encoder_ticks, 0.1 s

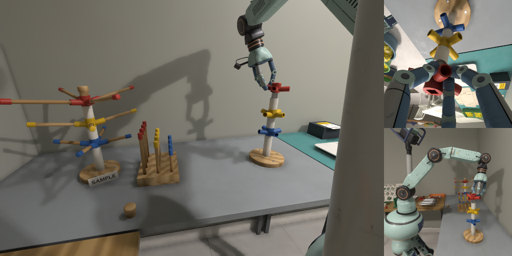R joints 3 33 65 -17 89 48, 533 -98 331, -23 -28 -93, 67 -74 6, 11, tips 0 -23 151, 8 4 148, -7 6 148. Torso joints 285. Base. Camera -135 335 401, 93 -16 -33, -18 -98 -2
2079,2419,2783,1858,3055,2592,11,0,-23,151,8,4,148,-7,6,148,285,0,0,2048

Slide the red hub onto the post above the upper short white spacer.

2079,2420,2803,1863,3030,2597,0,0,-9,146,7,4,146,-7,2,146,285,0,0,2048
